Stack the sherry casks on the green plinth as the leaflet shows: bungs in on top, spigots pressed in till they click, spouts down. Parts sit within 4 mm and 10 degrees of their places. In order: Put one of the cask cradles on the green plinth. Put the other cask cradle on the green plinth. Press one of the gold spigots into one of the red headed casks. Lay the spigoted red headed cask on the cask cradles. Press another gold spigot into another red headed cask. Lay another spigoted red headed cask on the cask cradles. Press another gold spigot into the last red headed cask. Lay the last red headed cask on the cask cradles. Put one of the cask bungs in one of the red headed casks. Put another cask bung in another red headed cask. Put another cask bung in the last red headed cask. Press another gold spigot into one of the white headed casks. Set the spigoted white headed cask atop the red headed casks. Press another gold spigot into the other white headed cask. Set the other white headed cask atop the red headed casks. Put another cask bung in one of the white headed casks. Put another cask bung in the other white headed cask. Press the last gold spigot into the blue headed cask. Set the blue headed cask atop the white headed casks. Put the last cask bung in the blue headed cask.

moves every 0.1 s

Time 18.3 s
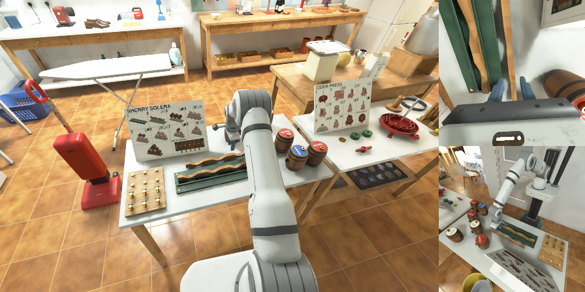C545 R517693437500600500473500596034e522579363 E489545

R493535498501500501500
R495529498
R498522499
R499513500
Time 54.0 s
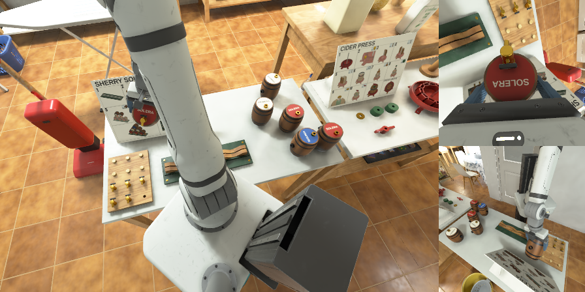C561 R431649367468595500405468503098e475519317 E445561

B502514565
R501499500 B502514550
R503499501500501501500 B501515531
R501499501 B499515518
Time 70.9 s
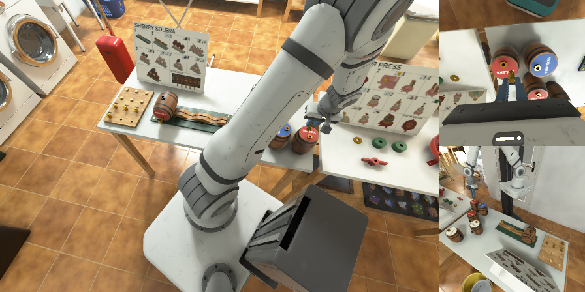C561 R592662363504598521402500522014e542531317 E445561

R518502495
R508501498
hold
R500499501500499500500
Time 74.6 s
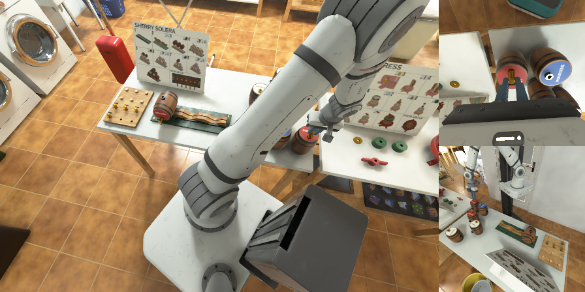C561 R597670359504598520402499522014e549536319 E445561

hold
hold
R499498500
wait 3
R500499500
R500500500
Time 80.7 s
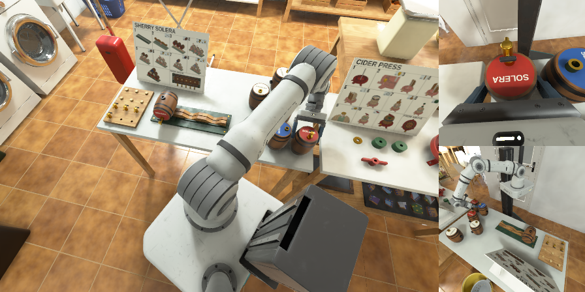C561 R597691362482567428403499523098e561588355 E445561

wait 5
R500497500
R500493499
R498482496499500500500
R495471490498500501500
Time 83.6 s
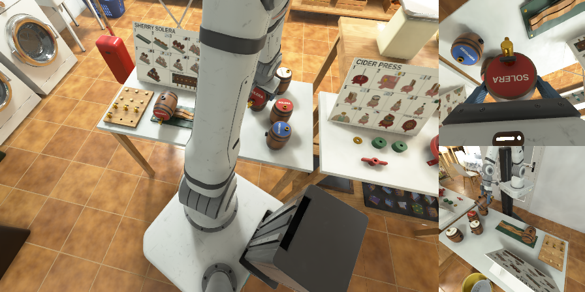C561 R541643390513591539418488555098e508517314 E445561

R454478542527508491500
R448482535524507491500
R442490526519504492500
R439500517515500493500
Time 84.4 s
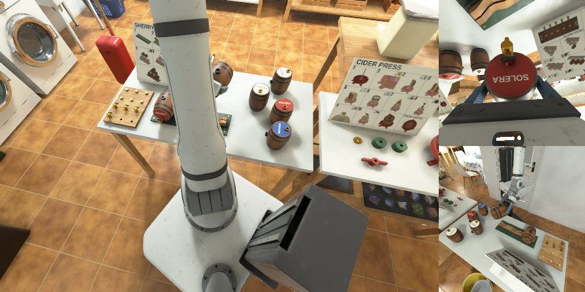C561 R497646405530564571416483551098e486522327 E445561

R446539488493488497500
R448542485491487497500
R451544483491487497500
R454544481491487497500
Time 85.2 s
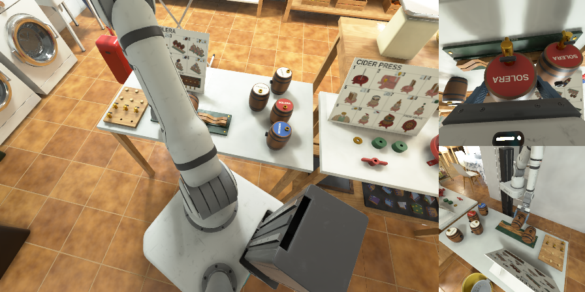C561 R462677393515576563403499525098e460540344 E445561

R495505496
hold
hold
hold
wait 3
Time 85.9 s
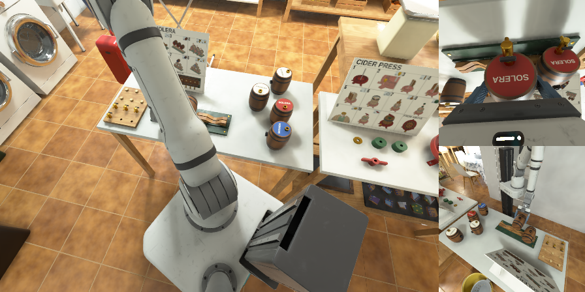C561 R460679392514577562403500523098e458541345 E445561

R501500503501500499500
R502503507
R504507514502500499500
R505510519503500499500
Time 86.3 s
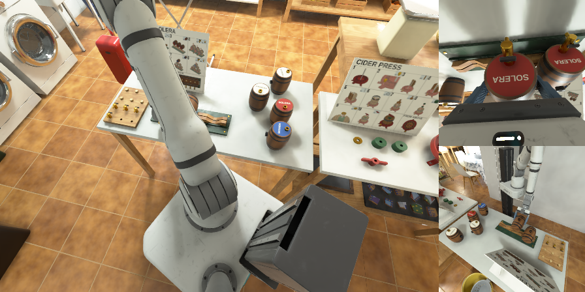C561 R462681396515576563403501523098e458543347 E445561

R506513521503500499500
R505515520
R504515514502500500500
R502513508
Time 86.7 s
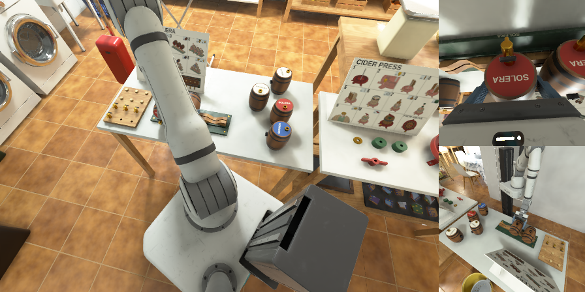C561 R463688403516574565403501523098e459550354 E445561

R501511502
R500508500
R500505499
R500502499
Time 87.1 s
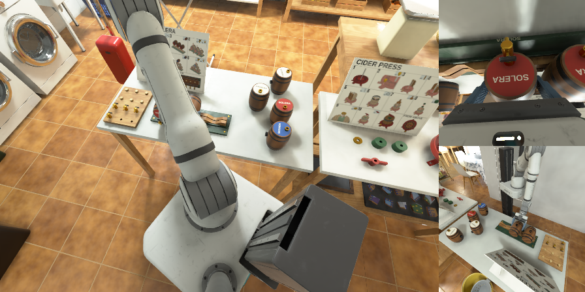C561 R464691404516574565403501523098e458554357 E445561

R500500499
hold
hold
R500500500500501500510
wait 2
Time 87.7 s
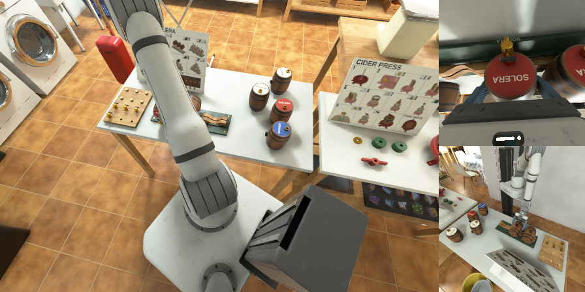C561 R464691404516574565403500524100e458555358 E445561

hold
hold
hold
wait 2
R500498498
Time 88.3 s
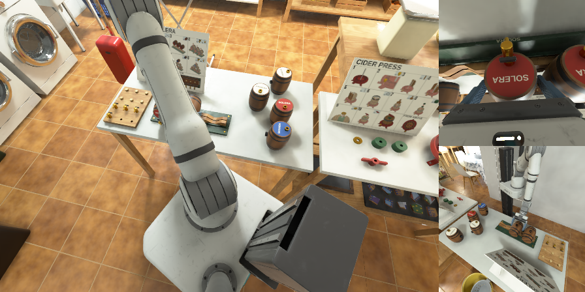C561 R464691404516574565403501524108e458555357 E445561

R499494495
R497486488
R494479482
R489472477500499501500
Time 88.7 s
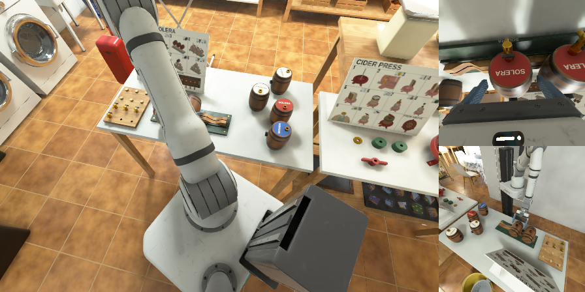C561 R462686399516574565403500524108e457550353 E445561

R481469475499498503460
R467471479498496507460
R454476486497495511460
R441483495495493514460
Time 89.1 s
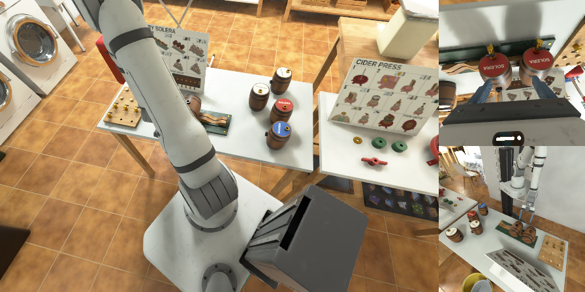C561 R450675391506576564402492519088e455538340 E445561

R433488500493492515460
R428491502491491515460
R427493501489491515464
R427496500487492513500
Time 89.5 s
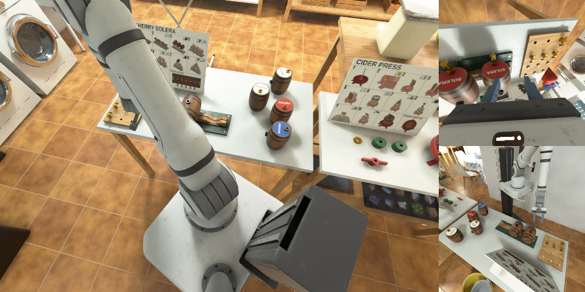C561 R418671391480583553405471509047e453535333 E445561

R428500501485492511500
R430505503483493507500
R434509505482494503500
R444512507484496499500
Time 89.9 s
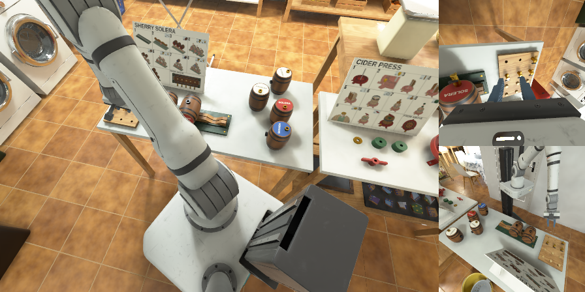C561 R394673392470589533407465508034e445541336 E445561

R454514509486498495500
R462516512489500491500
R464520517491501488500
R466523523494503486500
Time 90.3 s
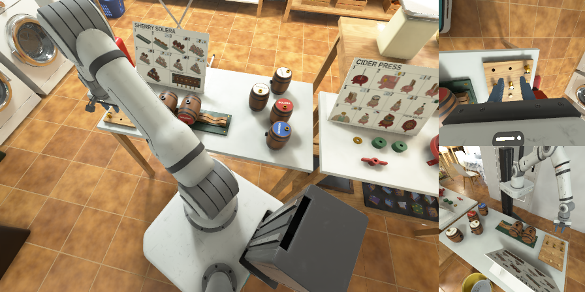C561 R375680398482597516403480513034e435555341 E445561

R467523525498505485500
R469520525501506486500
R472514522504505489500
R478510518505505493500
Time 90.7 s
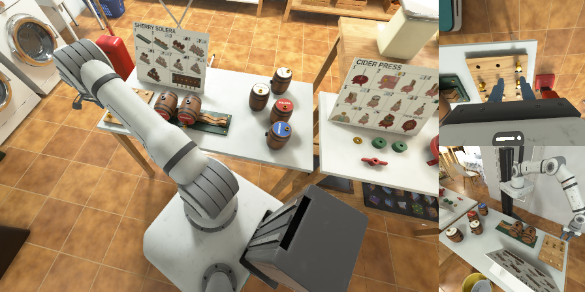C561 R364688406500599517402497519034e423578345 E445561

R486505511504503496500
R492502506503502498500
hold
hold
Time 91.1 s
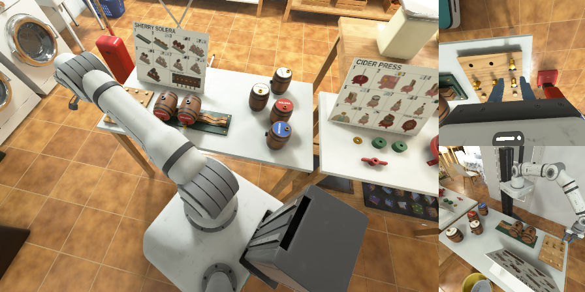C561 R360689409505598521403500523034e419586345 E445561

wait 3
R500500500
hold
hold
R499503499
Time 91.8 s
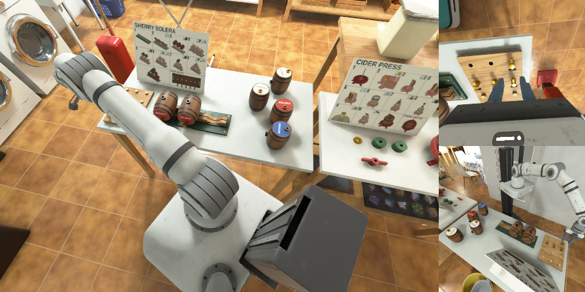C561 R360689409505598521403500523034e419586345 E445561

R499508498
R498515497499500500500
R497519496
R498520496
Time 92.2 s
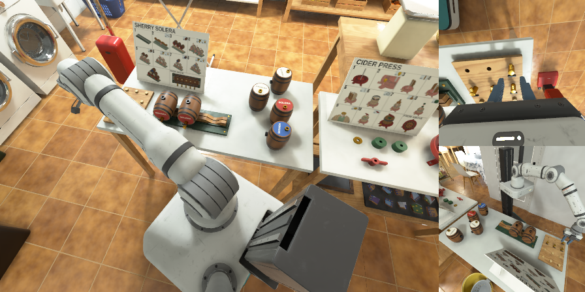C561 R359696408505598520403500523034e418590345 E445561

R499518496
R499512498
R499507499
hold
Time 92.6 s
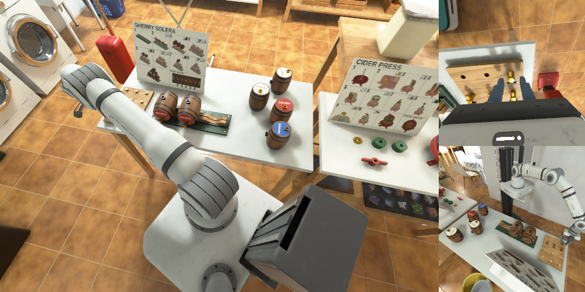C561 R359700407505598520403500523034e417594345 E445561

hold
R501499500500500500466
hold
hold
R500500500
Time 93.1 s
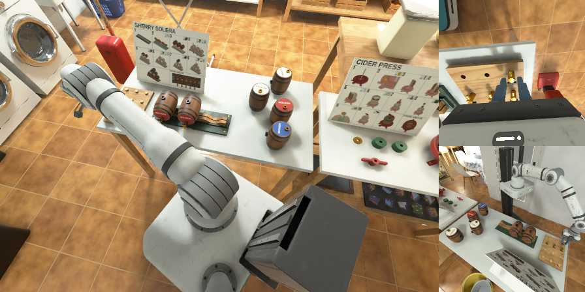C561 R359700407505598520403500523019e417594345 E445561

hold
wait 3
R500499500
R500497500
R500492500
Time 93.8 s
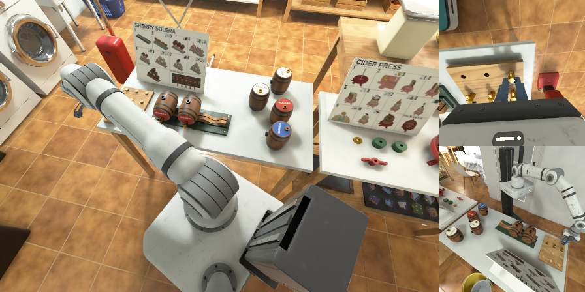C561 R359700407505598520403500523014e417593345 E445561

R501486500
R506478500
R513472500
R526468500
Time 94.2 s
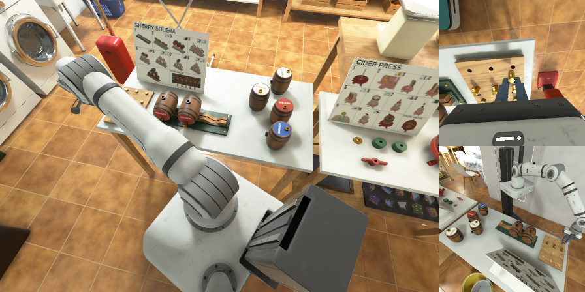C561 R360694407505598520403500523014e419585345 E445561

R538468499
R550470498499499500500
R556472497
R560474497500499499500
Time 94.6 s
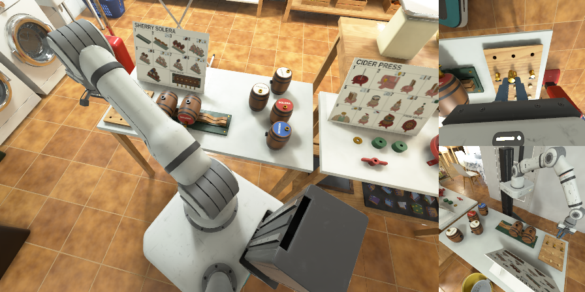C561 R376681407504598520402500522014e430565344 E445561

R561476497500499499500
R562478497
R563480498500499500500
R563482498500498500500
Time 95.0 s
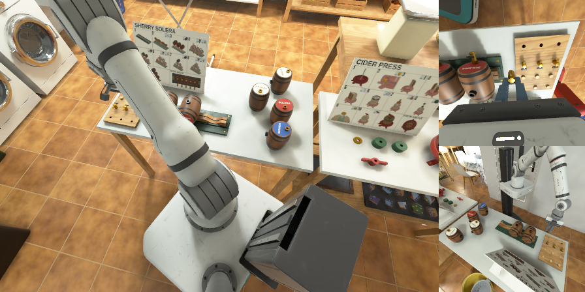C561 R404671406504598520402500520014e444548342 E445561

R563483497
R563485498500499499500
R563486498500499499500
R564488498499498499500
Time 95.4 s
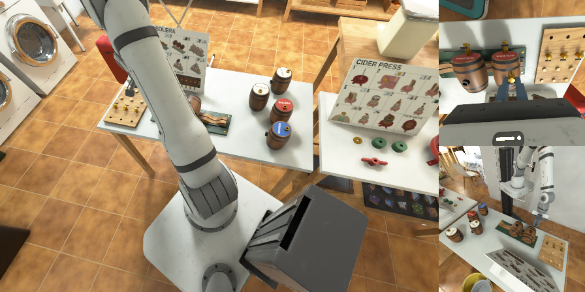C561 R427665405504598521402500518014e459537340 E445561

R564489498
R564491498500499499500
R564493498500499500500
R564494498500499500500
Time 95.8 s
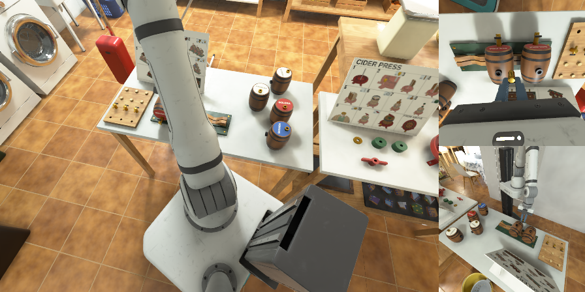C561 R456661404503598520401500516014e474530338 E445561

R565495498
R564496498500499499500
R564497498
R564498499
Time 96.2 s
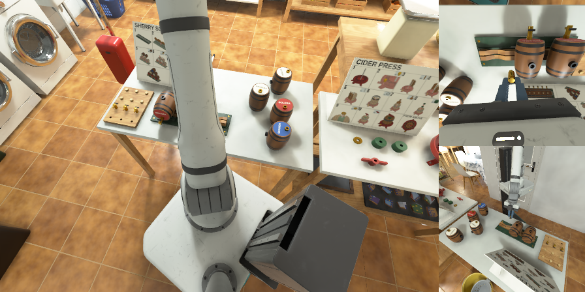C561 R479659403503598520401500515014e487527336 E445561

R565499499
R565500499
R565500499
R565501499
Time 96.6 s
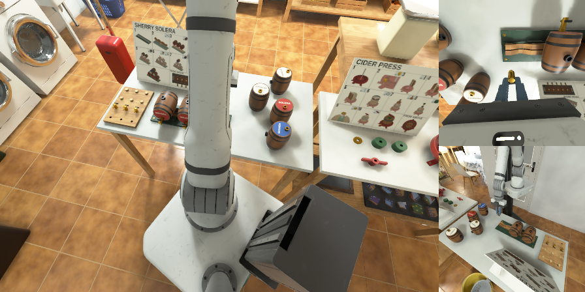C561 R509659403503598520401500515014e500526336 E445561

R564502499
R564502499
R565502499
R565503498
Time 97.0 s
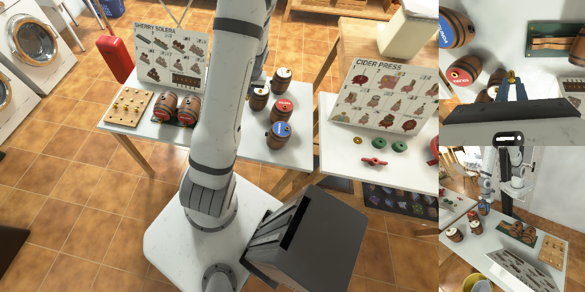C561 R535660402503598520401500515014e513529336 E445561

R565503499
R564503499
R563502499
R557502498
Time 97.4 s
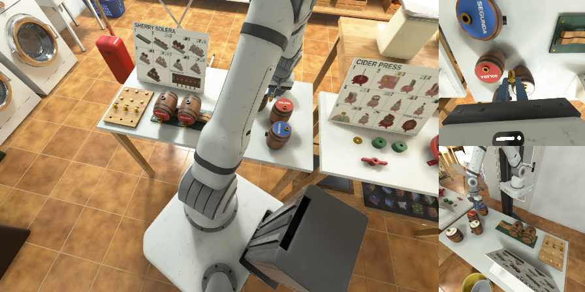C561 R561661402503598520401500515014e527533337 E445561

R548501498
R534501498
R520501499
R509500500
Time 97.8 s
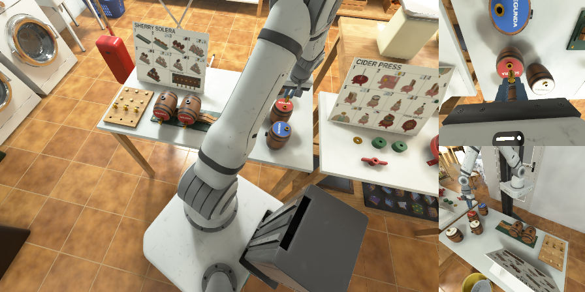C561 R576662401503598521401500515014e535537337 E445561

hold
hold
hold
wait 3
R500502499
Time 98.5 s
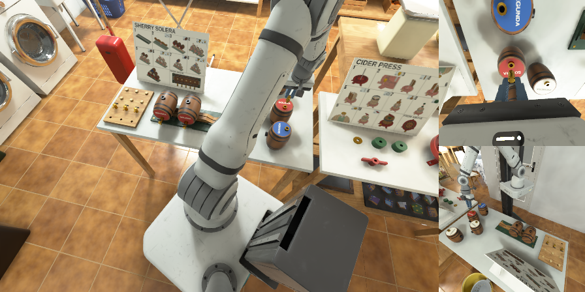C561 R577662401503598521401500515014e535537337 E445561

R500505499
R500509499
R499512499
R499514499
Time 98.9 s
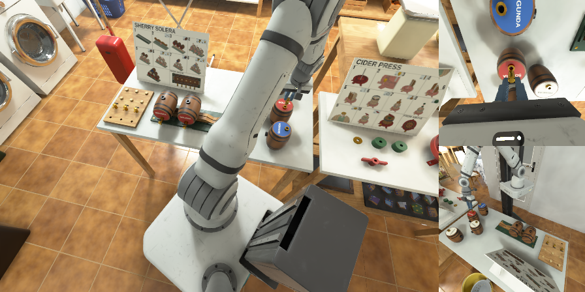C561 R577666400503598520401500515014e536539338 E445561

R500514499500500501500
R500512499
R500508500
R500505500
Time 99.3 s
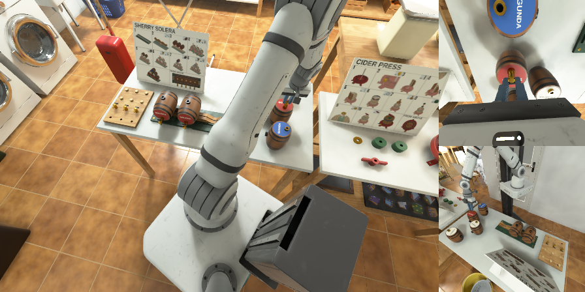C561 R577670400502598520401499515014e538541340 E445561

hold
R500502500
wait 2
R500503500
R500505500
R500508500
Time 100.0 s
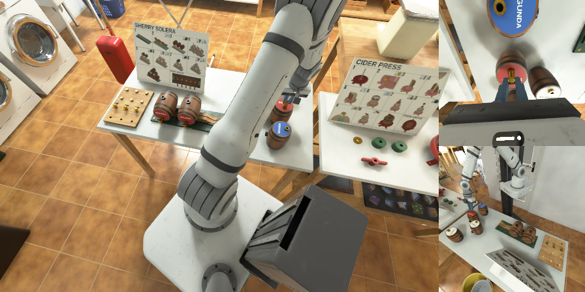C561 R577670401502598521401499515014e538542341 E445561

R500511500500500500500
R500514501
R499516501
R499517501
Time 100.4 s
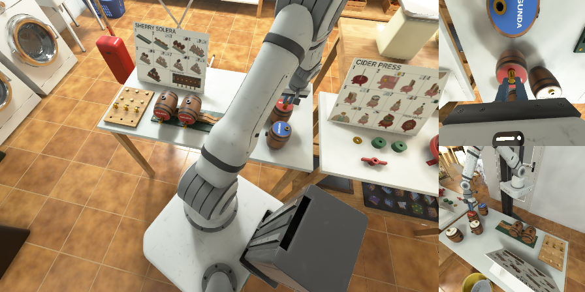C561 R578671401503598521401500515015e539542342 E445561

R499517501
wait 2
R499514501
R499512501
R499508500
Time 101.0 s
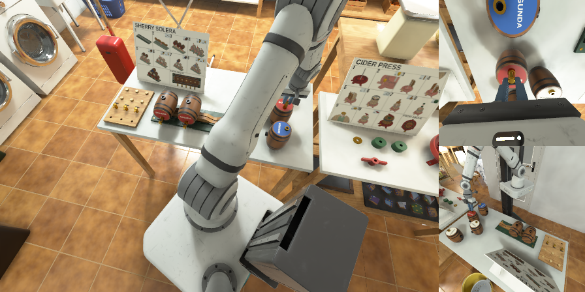C561 R578671401503598522401500515014e539542341 E445561

R499504500
R499500500
R499496500
R499495500
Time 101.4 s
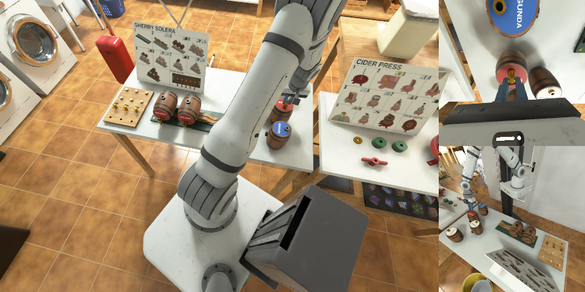C561 R577671400503598521401500515014e538542340 E445561

R500495500
hold
hold
R500498500
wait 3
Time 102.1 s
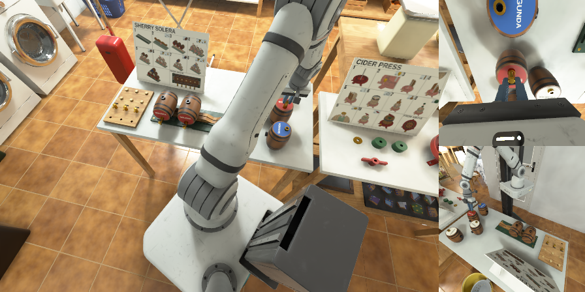C561 R577670400502598520401499515014e538542340 E445561

R500500500
R500501500
R500501500
R500501499
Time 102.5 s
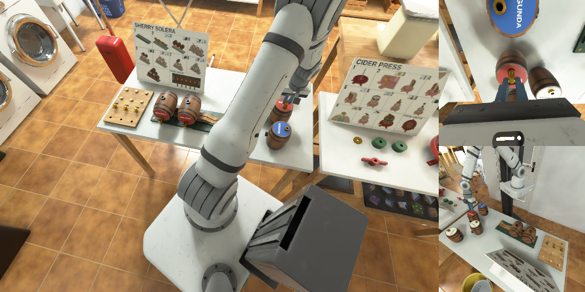C561 R577671400502598520401499515014e538542340 E445561

hold
hold
R500499500500500500510
hold
hold
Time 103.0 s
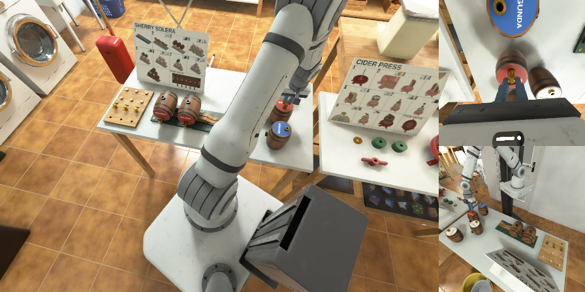C561 R577671400502598521401499515017e538542340 E445561

hold
hold
hold
R499500501499500500540
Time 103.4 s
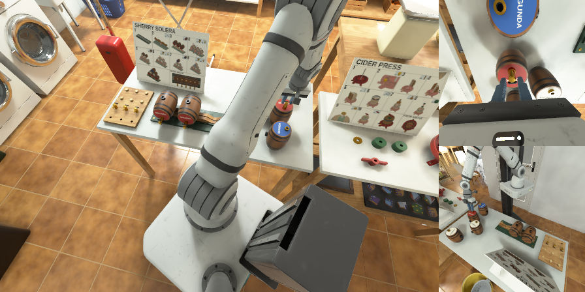C561 R577671400503598521401499515024e538542340 E445561

R499499502497500501540
R499498506492499502540
R500498510487499503540
R502499513480500503540
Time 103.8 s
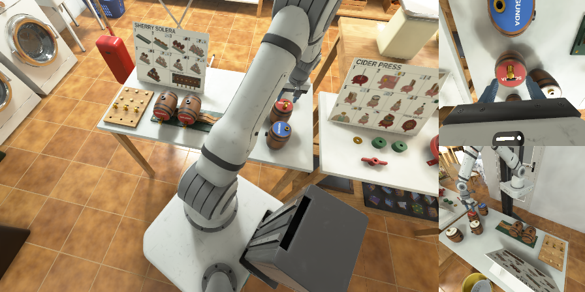C561 R577670403499600508401498514065e538545344 E445561

R504500514476500503540
R505500514474500503539
R505500513475501502500
R503499511478501502500
